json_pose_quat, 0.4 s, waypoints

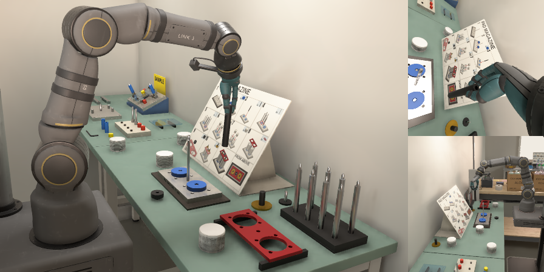R 508 101 1095, 0 -1 -100, 73 68 0, 10, tips 13 26 104, 21 47 105, 5 49 106. Base. Camera -48 -817 1340, 45 85 -29, 89 -46 3
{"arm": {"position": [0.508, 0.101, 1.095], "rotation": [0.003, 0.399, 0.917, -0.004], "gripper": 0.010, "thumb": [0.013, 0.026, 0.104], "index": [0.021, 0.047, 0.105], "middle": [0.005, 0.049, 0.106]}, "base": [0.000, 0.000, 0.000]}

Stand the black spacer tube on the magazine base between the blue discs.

{"arm": {"position": [0.433, 0.176, 1.134], "rotation": [-0.003, 0.332, 0.943, -0.004], "gripper": 0.000, "thumb": [0.014, 0.034, 0.102], "index": [0.019, 0.043, 0.104], "middle": [0.005, 0.045, 0.104]}}
